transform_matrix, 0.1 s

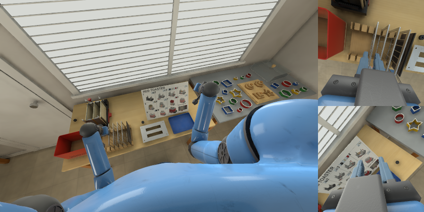R 510 -421 371, 62 -29 -73, -59 -78 -19, 40. L 447 267 189, 27 1 -96, 2 -100 -1, 17. Base. Camera 98 -20 914, 54 -15 -83, -27 -96 0
right matrix: 0.516 -0.592 0.618 0.510 -0.547 -0.784 -0.294 -0.421 0.659 -0.186 -0.729 0.371; gripper: 0.040
left matrix: 0.963 0.016 0.267 0.447 0.014 -1.000 0.010 0.267 0.268 -0.006 -0.964 0.189; gripper: 0.017
base: 0.000 0.000 0.000

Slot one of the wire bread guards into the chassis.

left matrix: 0.965 0.016 0.263 0.428 0.014 -1.000 0.007 0.261 0.263 -0.003 -0.965 0.185
